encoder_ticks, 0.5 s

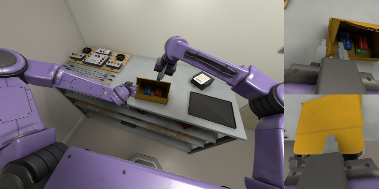R joints 102 20 90 85 -56 -96 97, 552 13 1080, 21 20 -96, -1 -98 -21, 0. L joints 127 45 37 132 -138 -63 129, 533 162 988, 82 -9 -57, -10 -100 2, 28. Torso joints 768. Base. Head 13 53. Camera 122 16 1476, 59 13 -80, 22 -98 0
3208,2279,3076,3019,1405,959,3151,0,3494,2559,2468,3550,482,1326,3518,28,768,0,0,2048,2191,2651

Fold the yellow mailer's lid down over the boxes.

3157,2323,3056,3148,1316,1014,3214,0,3654,2462,2325,3390,941,1708,2917,28,769,0,0,2048,2190,2650
